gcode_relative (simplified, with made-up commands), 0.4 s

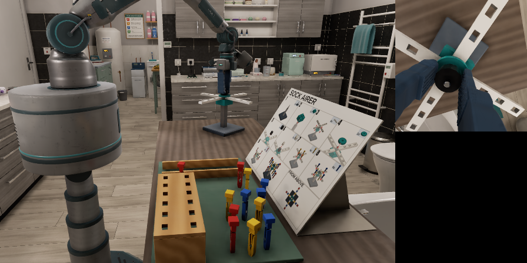R 692 32 196, 0 1 -100, 85 52 0, 34. Base. Camera -20 -1060 413, 43 85 -31, 89 -46 -1

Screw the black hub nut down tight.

G91 G1 X1.8 Y-13.3 Z0.0 A0.4 B0.0 C-46.4 S0.0
